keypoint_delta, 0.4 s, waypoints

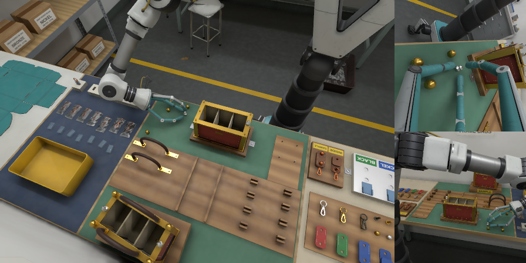R -90 723 533, 85 53 -2, 25 -42 -87, 27, tips 0 -19 200, 17 10 200, -17 10 200. Base. Camera 740, -3 86 52, 100 4 0

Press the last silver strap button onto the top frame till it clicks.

R548456500403576503419594503t500500500i500500500m501500499 B500500500
